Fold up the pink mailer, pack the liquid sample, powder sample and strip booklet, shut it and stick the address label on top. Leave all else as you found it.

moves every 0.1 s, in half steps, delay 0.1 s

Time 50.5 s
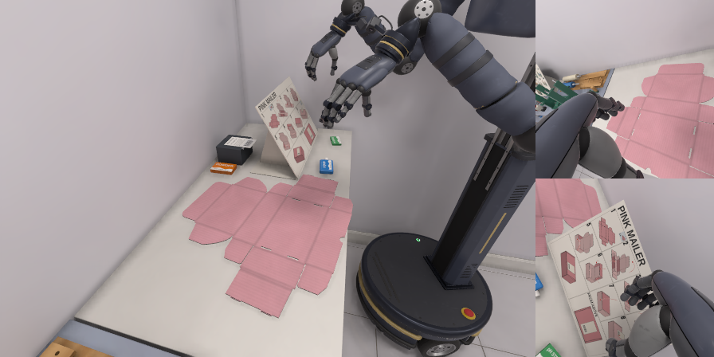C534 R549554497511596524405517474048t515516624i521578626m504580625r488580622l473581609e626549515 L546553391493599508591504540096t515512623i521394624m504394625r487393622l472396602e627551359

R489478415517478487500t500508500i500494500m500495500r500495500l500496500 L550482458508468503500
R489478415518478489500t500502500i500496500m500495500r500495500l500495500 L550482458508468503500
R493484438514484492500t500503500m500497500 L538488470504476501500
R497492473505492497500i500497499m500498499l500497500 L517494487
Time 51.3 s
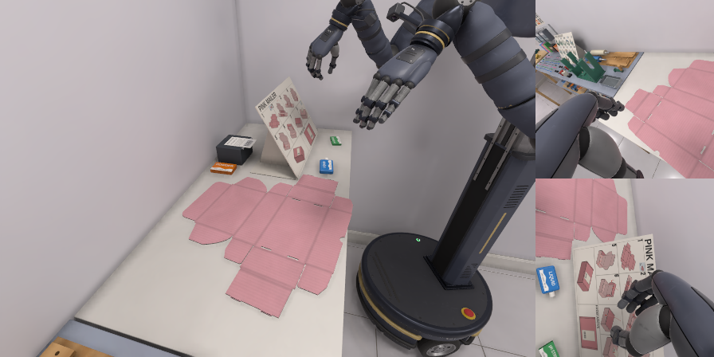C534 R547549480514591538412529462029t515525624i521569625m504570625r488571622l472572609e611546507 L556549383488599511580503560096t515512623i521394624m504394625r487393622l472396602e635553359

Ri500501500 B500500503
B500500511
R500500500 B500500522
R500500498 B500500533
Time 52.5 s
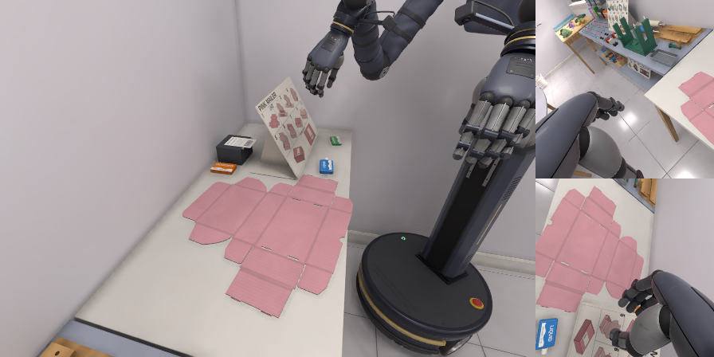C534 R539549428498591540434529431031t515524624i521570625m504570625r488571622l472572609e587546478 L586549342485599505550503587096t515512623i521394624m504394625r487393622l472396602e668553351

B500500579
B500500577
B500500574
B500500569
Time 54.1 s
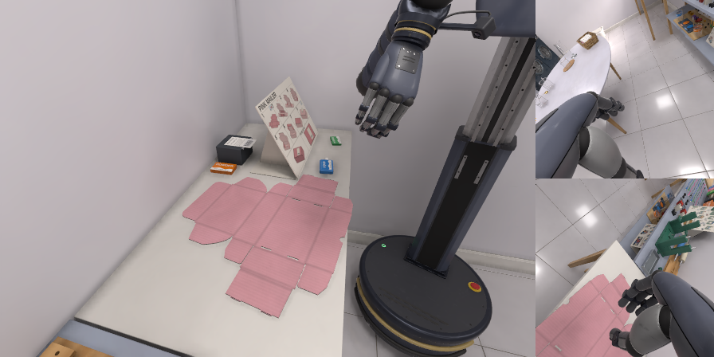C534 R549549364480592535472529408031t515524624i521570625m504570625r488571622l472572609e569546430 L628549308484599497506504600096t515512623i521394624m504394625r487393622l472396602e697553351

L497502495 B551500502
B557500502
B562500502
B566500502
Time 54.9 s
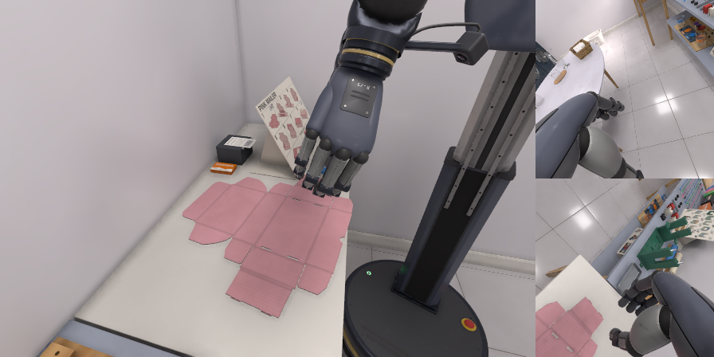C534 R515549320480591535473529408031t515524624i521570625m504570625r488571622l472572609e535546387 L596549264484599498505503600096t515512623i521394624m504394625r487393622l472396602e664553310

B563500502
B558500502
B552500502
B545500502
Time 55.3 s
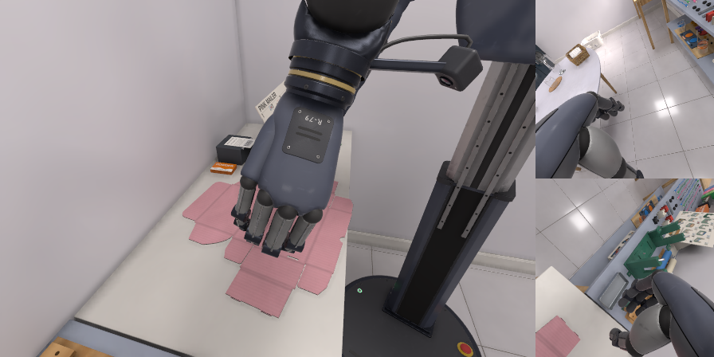C534 R500549299480591535473529408031t515524624i521570625m504570625r488571622l472572609e519546366 L580549244484599498505503600096t515512623i521394624m504394625r487393622l472396602e649553290

B537500501
R503498505500500500500 B528500501
B518500500
B508500500
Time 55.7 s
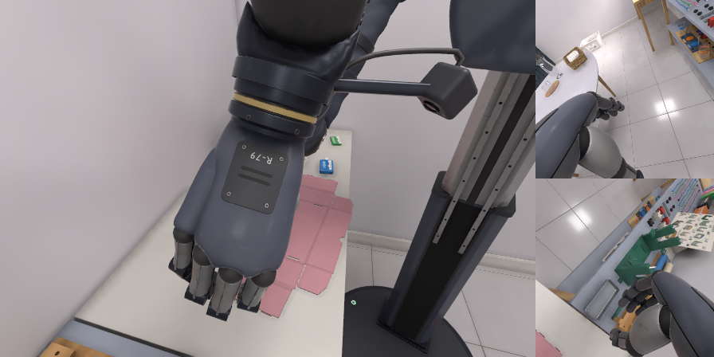C534 R492550288480591535473530408031t515524624i521570625m504570625r488571622l472572609e512546356 L573549234484599498504503600096t515512623i521394624m504394625r487393622l472396602e642553280

B501500497
B499500492
B500500486
B500500480
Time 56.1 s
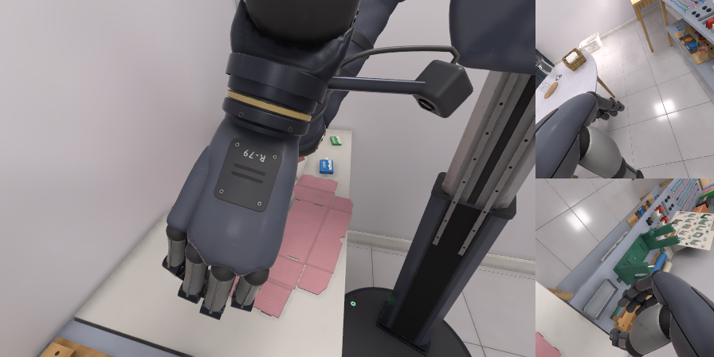C534 R491549291480591535471529409031t515524624i521570625m504570625r488571622l472572609e511546357 L571549235484599498506504600096t515512623i521394624m504394625r487393622l472396602e640553279

L494502497 B500500473
B500500467
R499498504 B500500462
B500500457
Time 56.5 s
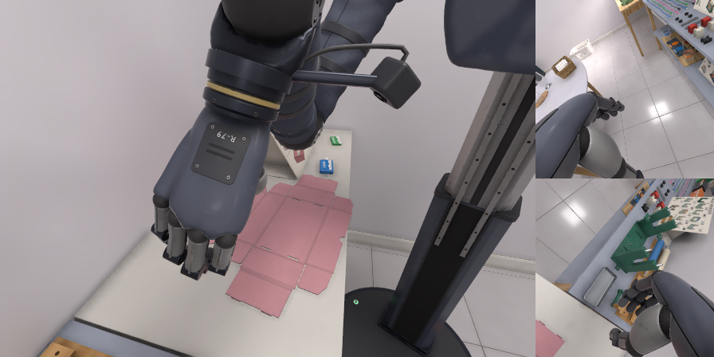C534 R485549302484591537463529412031t515524624i521570625m504570625r488571622l472572609e512546366 L559549238484599499516503599096t515512623i521394624m504394625r487393622l472396602e633553276

B500500452
B500500447
L498500500 B500500442
R500500502 B500500437
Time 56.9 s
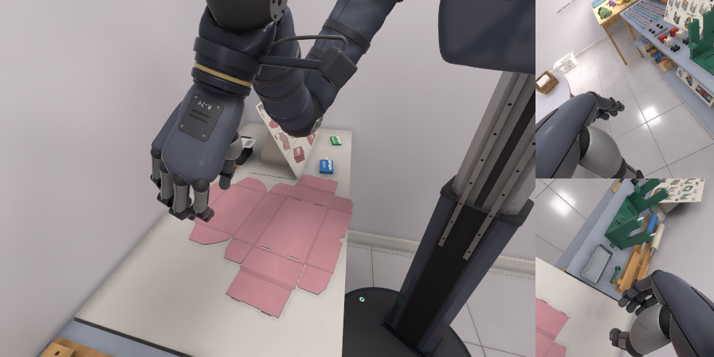C534 R479549321490591539450529419031t515524624i521570625m504570625r488571622l472572609e515546381 L542549247484599502531503595096t515512623i521394624m504394625r487393622l472396602e620553272

B500500433
B500500430
L500500502 B500500427
B500500423
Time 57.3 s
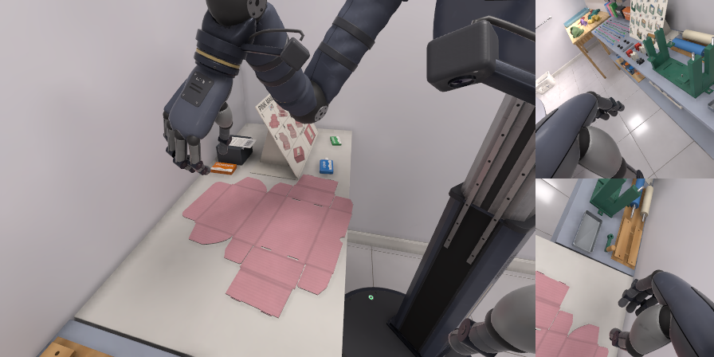C534 R475549349498591540434529431031t515524624i521570625m504570625r488571622l472572609e523546399 L521549263485599505550503586096t515512623i521394624m504394625r487393622l472396602e603553271

B500500420
B500500419
B500500417
B500500415
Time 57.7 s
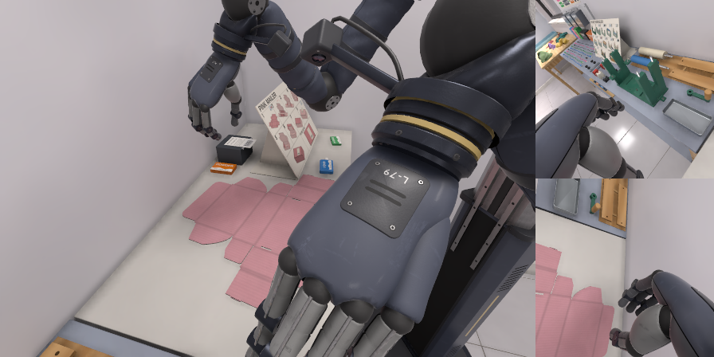C534 R478549380508591540419529449031t515524624i521570625m504570625r488571622l472572609e537546417 L501549286486599509570503572096t515512623i521394624m504394625r487393622l472396602e583553274

B500500414
B500500415
B500500415
R502500500 B500500415
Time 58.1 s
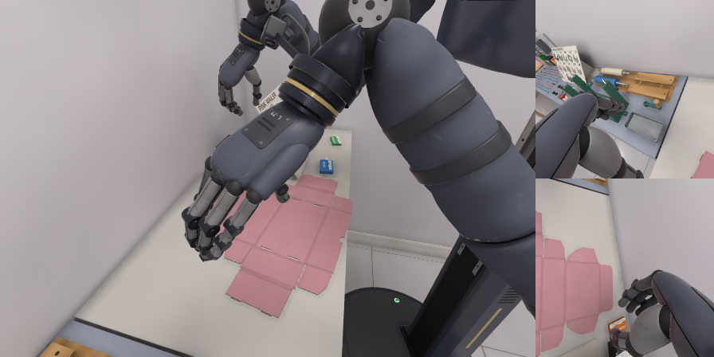C534 R489549412518591536409529472031t515524624i521570625m504570625r488571622l472572609e556546433 L488549314489599512586503551096t515512623i521394624m504394625r487393622l472396602e563553282

B500500415
B500500417
B500500419
B500500421
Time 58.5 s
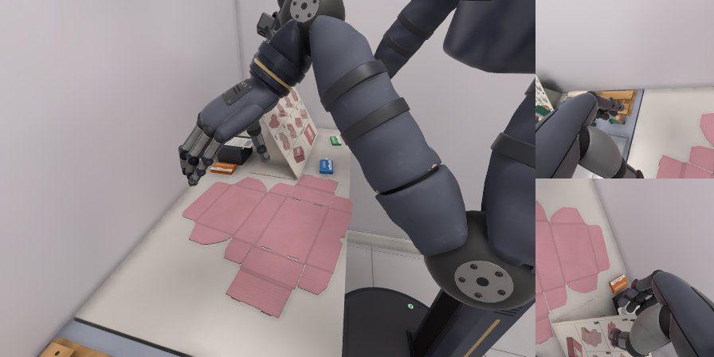C534 R508549439527591530404529495031t515524624i521570625m504570625r488571622l472572609e577546442 L482549345492599514596503528096t515512623i521394624m504394625r487393622l472396602e547553295

B500500424
B500500428
B500500431
B500500435
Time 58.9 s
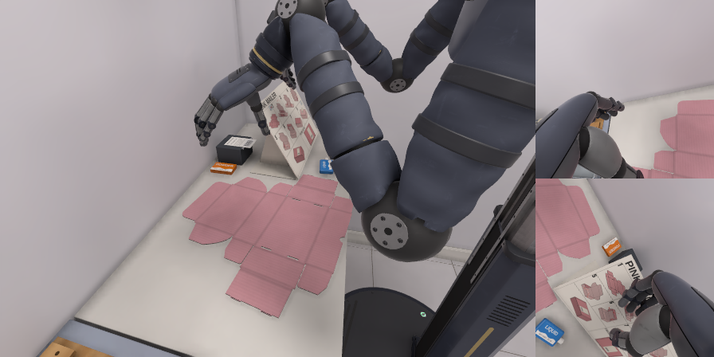C534 R529549459533591524406529517031t515524624i521570625m504570625r488571622l472572609e598546446 L483549372496599515600503506096t515512623i521394624m504394625r487393622l472396602e536553309

B500500439
B500500444
R498500500 B500500449
B500500454
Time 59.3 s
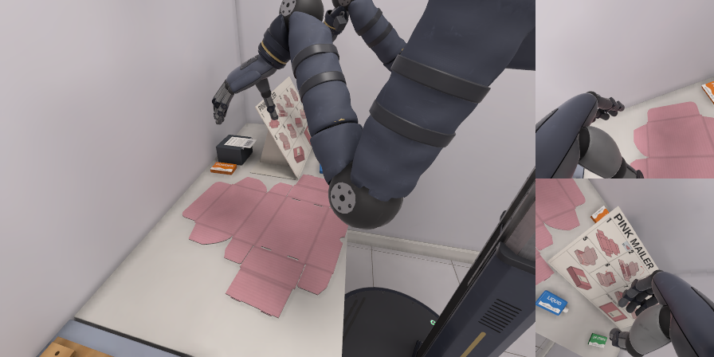C534 R548549470536591518410529533031t515524624i521570625m504570625r488571622l472572609e614546446 L488549393498599516599503489096t515512623i521394624m504394625r487393622l472396602e529553322

R498498498 B500499459
B500499465
L500500498 B500499471
B500499477
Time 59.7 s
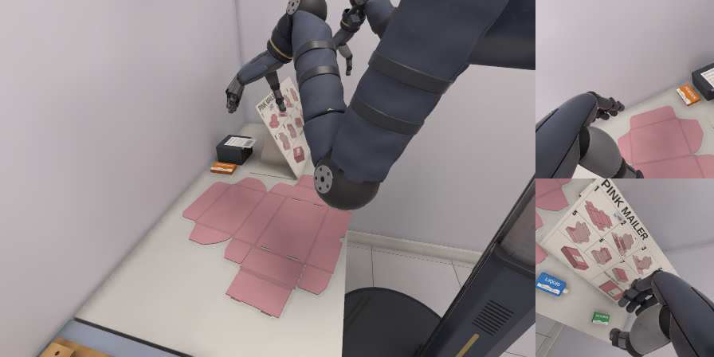C534 R561549475538591514414529542031t515524624i521570625m504570625r488571622l472572609e624546445 L493549406500599516598503478096t515512623i521394624m504394625r487393622l472396602e526553330

R498500500 L498500498 B500499482
B500499489
R498500500 L498500498 B500499495
hold
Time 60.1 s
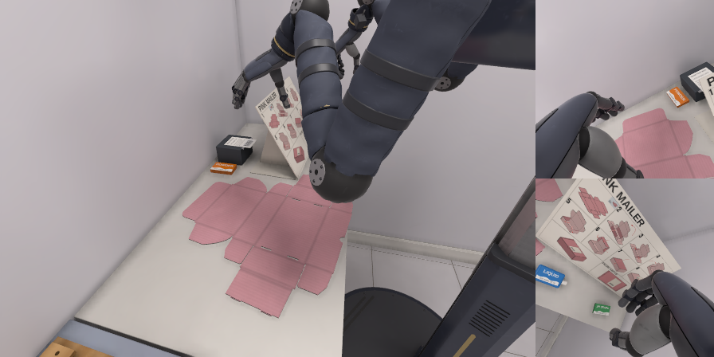C534 R566549477538591512416529545031t515524624i521570625m504570625r488571622l472572609e627546444 L495549409501599516597503475096t515512623i521394624m504394625r487393622l472396602e525553333

hold
B500500500
R500504500 L500504500
R500512500e500512500 L500512500e500512500
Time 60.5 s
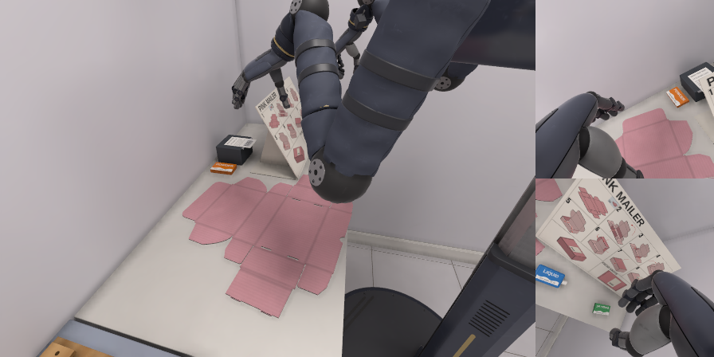C534 R566549477538591512416529546031t515524624i521570625m504570625r488571622l472572609e627546444 L495549409501599516597503475096t515512623i521394624m504394625r487393622l472396602e525553333

R502522500e500524500 L500522500e500524502
R500532500e500534502 L500532500e500534502
R500540500e500538500 L500538500e500540500
R500548500e502544498 L500548500e503542496
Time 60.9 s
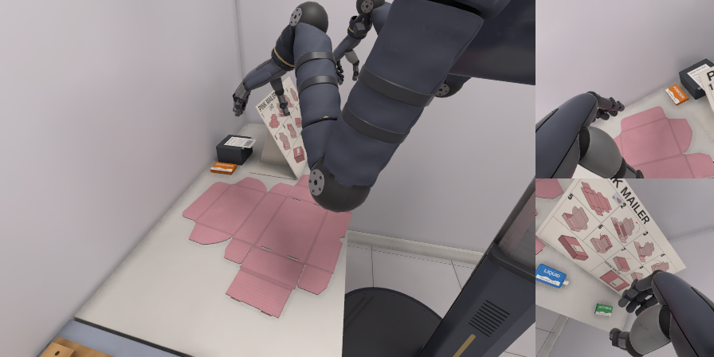C534 R566556477539591512416529545031t515524624i521570625m504570625r488571622l472572609e627552444 L495556409501599516597503475096t515512623i521394624m504394625r487393622l472396602e526560333

R500552500e505544495 L500552500e503544492
R500546500e502542498 L500548500e503542494
R500540500e500540500 L500540500e500540500
R500540500e500540500 L500540500e500540500
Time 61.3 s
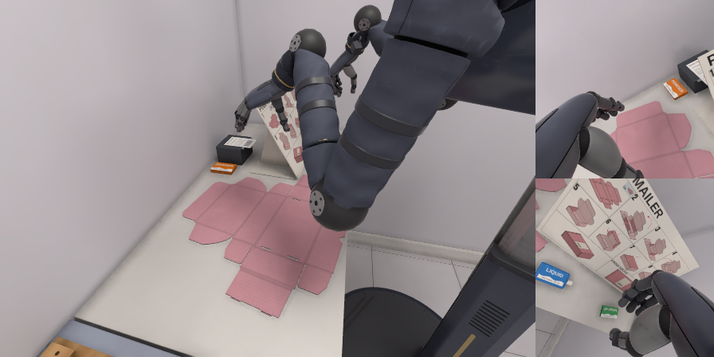C534 R566566477538591512416529546031t515524624i521570625m504570625r488571622l472572609e628562443 L495567409501599516597503475096t515512623i521394624m504394625r487393622l472396602e526569332

R500540500e500540500 L500538500e500540502
R502540500e500540500 L500540500e500540500
R502538498e500540500 L500538500e500540502
R500540498e500542500 L500540500e500540500
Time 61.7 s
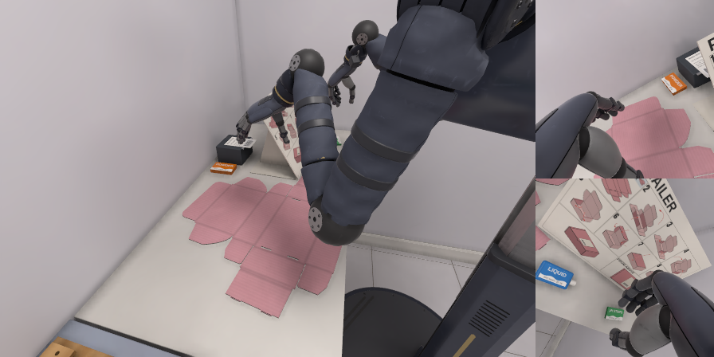C534 R566575477538591512416529546031t515524624i521570625m504570625r488571622l472572609e628571443 L495576409501599516597503475096t515512623i521394624m504394625r487393622l472396602e526578332

R500540500e500540500 L500538500e500540500
R500538500e500540500 L500538500e498540500
R500540500e500540500 L500540500e500540500
R500538500e498540502 L500538500e500540500
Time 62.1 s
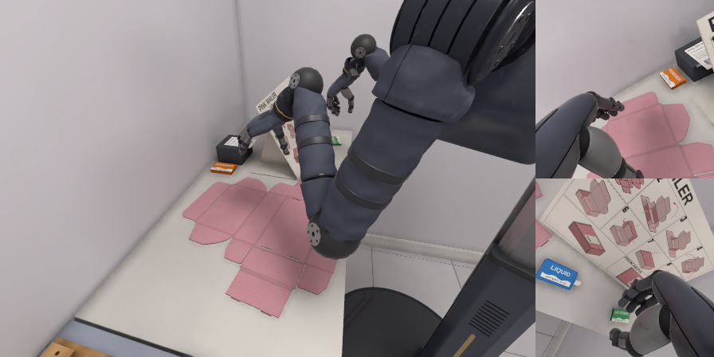C534 R566584477538591512416529546031t515524624i521570625m504570625r488571622l472572609e628579443 L495584409501599516597503475096t515512623i521394624m504394625r487393622l472396602e526587332

R500540500e500540500 L500540500e500540500
R500540500e500540500 L500540500e500540500
R500540500e500540500 L500540498e500540500
R500538500e500540502 L500538498e500540502
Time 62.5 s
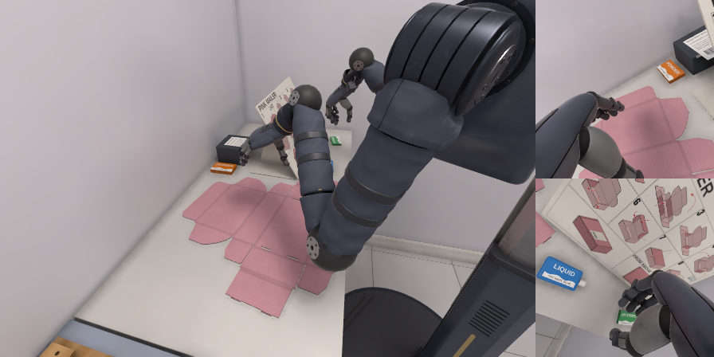C534 R566593477539591512416529546031t515524624i521570625m504570625r488571622l472572609e628588443 L495593409501599516597503475096t515512623i521394624m504394625r487393622l472396602e526596332

R500540500e500542500 L500540500e500542500
R500540500e500542500 L500540500e500542502
R500542500e500542500 L502542500e500542500
R500538500e500540502 L500538500e498542502
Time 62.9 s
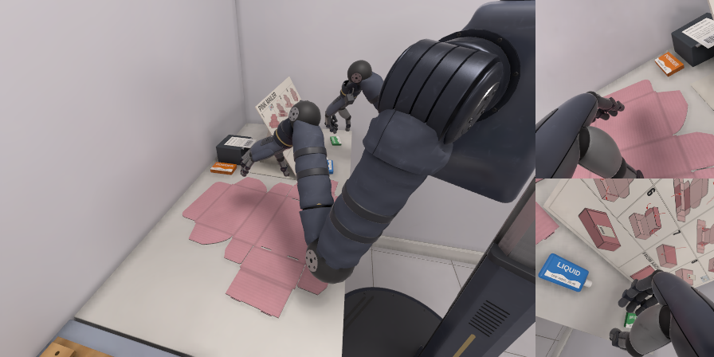C534 R566602477538591512416529546031t515524624i521570625m504570625r488571622l472572609e628597443 L495602409501599516597503475096t515512623i521394624m504394625r487393622l472396602e526605332

R500532498e495540503 L500532500e495540505
R500522500e493532503 L500522500e494534509
R500512500e496518501 L500514500e497518506
R500504500e500504500
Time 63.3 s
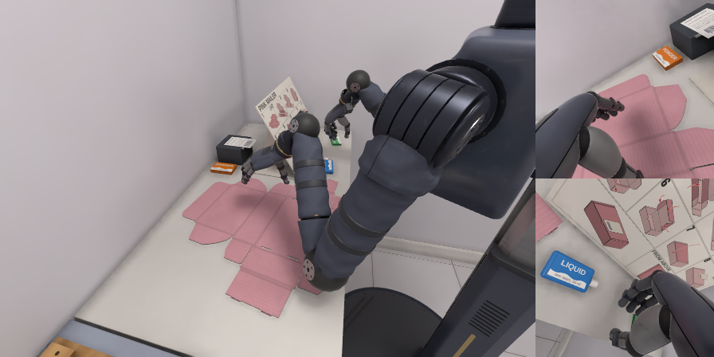C534 R566607477539591512416529546031t515524624i521570625m504570625r488571622l472572609e627604444 L495607409501599516597503475096t515512623i521394624m504394625r487393622l472396602e525612333

hold
hold
hold
L460506519502500500500
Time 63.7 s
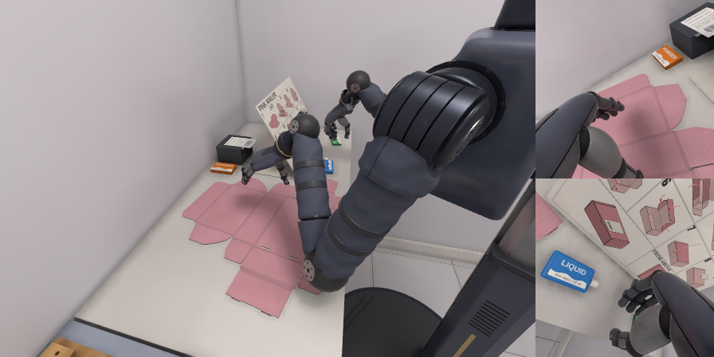C534 R566607477539591512416529546031t515524624i521570625m504570625r488571622l472572609e627604444 L495607409501599516597503475096t515512623i521394624m504394625r487393622l472396602e525611333

L420512538504500499500
L400514547504502499500
L400514547504502499500
L402512545506500501500
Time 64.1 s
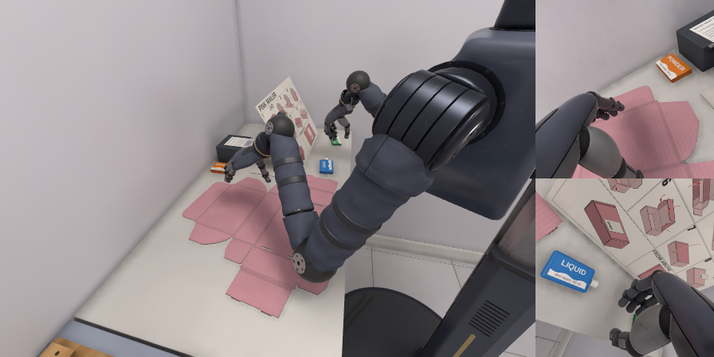C534 R566607477539591512416529546031t515524624i521570625m504570625r488571622l472572609e627604444 L476610419502598518596503474096t515512623i521394624m504394625r487393622l472396602e518608338

L402512545506500501500
L402512545506502501500e456474531
L404514548506500499500e457470535
L416516558504500501500e465468547
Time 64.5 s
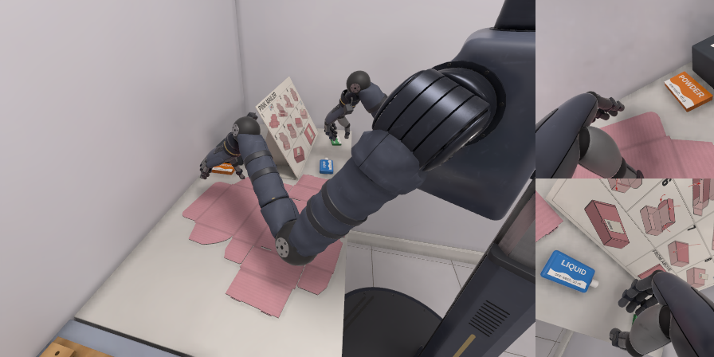C534 R566607477538591512416529546031t515524624i521570625m504570625r488571622l472572609e627604444 L455613429503598522596503473096t515512623i521394624m504394625r487393622l472396602e509603346

L439518570
L470518578
L495518584500500502500e489470559
L511520585498500502500e483462552
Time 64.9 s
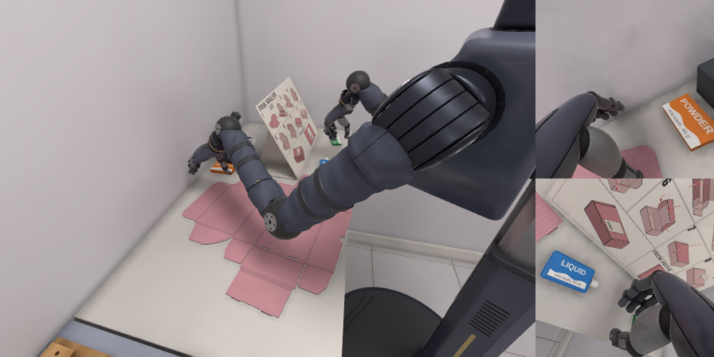C534 R566607477539591512416529546031t515524624i521570625m504570625r488571622l472572609e627604444 L447617445503598522596503473096t515512623i521394624m504394625r487393622l472396602e505596359

L515520584498500502500e483458552
L518520582498500502500e495460560
L517518576498500502500
L514510549498500502500
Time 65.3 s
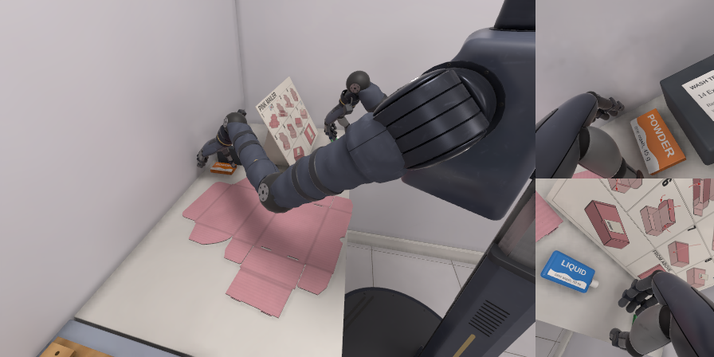C534 R566607477539591512416529546031t515524624i521570625m504570625r488571622l472572609e627604444 L450621462502598519596503473096t515512623i521394624m504394625r487393622l472396602e504587371

hold
hold
L498500498
hold
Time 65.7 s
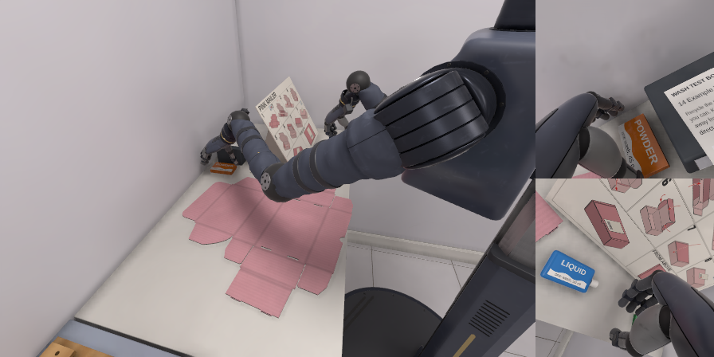C534 R566607477539591512416529546031t515524624i521570625m504570625r488571622l472572609e627604444 L451622464502598519596503473096t515512623i521394624m504394625r487393622l472396602e504586374

L502502502
L501512508498500502500
L500526512494500501500
L500528510
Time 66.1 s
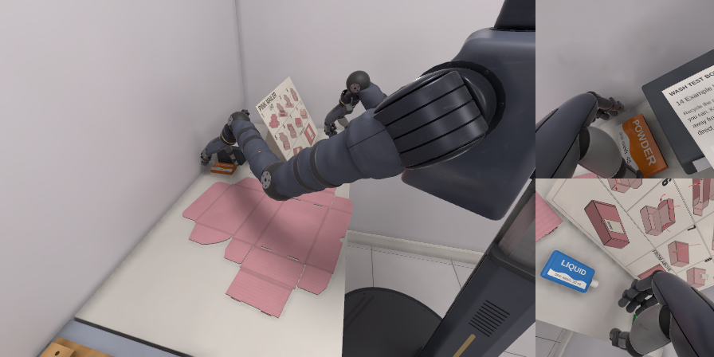C534 R566607477538591512416529546031t515524624i521570625m504570625r488571622l472572609e627604444 L451625466501599517596503473096t515512623i521394624m504394625r487393622l472396602e505584376

L501524506
L500522500
L500520498
L500514498
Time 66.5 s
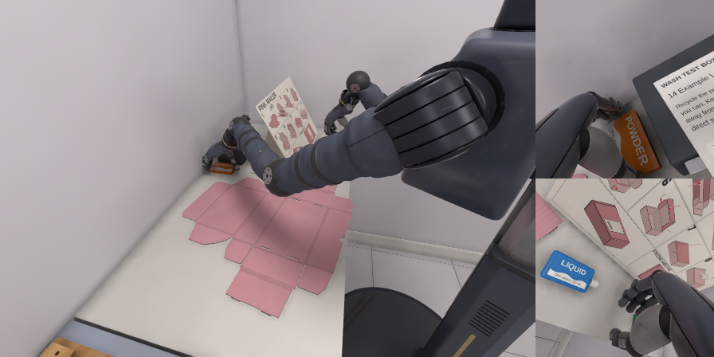C534 R566607477538591512416529546031t515524624i521570625m504570625r488571622l472572609e627604444 L451630466502599516596503473096t515512623i521394624m504394625r487393622l472396602e506585377

hold
hold
L500502500498500500500t500492501i500508501m500509500r500508500l500506503
Lt500489501i500512501m500512500r500512500l500509505
